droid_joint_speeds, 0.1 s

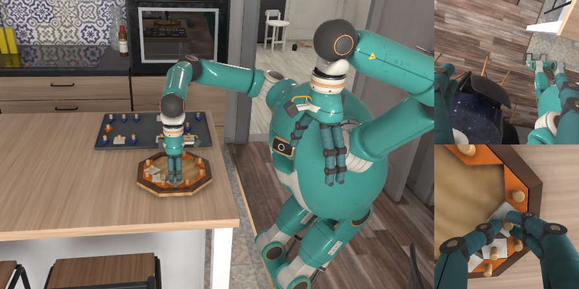R joints 126 41 -85 86 106 -82 -7, 520 3 43, 0 6 -100, 21 98 5, 6, tips 0 -14 145, 12 8 146, -12 11 147. L joints 46 141 -2 88 140 -109 100, 336 425 321, 0 0 -100, 0 -100 0, 126, tips 0 75 145, 12 -74 147, -12 -74 147. Torso joints 396. Base. Camera 752 968 702, -31 -82 -48, -94 34 3

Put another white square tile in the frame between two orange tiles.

[0.07, 0.02, 0.06, -0.03, 0.06, -0.10, -0.02, 0.89, 0.000, -0.018, 0.000, 0.000, 0.023, 0.000, 0.000, 0.014, -0.008, 0.01, 0.00, 0.00, 0.00, 0.00, 0.00, 0.00, 0.00, 0.000, 0.000, 0.000, 0.000, 0.000, 0.000, 0.000, 0.000, 0.000, 0.000, 0.000, 0.000, 0.00]
